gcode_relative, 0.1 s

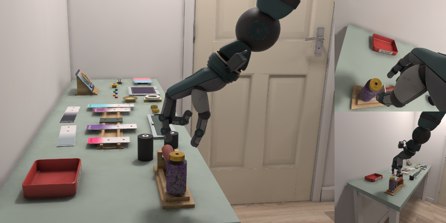R 487 -275 922, 15 11 -98, 65 -76 1, 23, tips 15 20 125, 15 73 125, 6 43 74. Base. Camera 784 318 1147, -40 -88 -26, -91 41 1

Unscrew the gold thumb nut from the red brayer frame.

G91 G1 X3.6 Y1.5 Z-4.8 A-0.4 B0.8 C1.4 S23.2
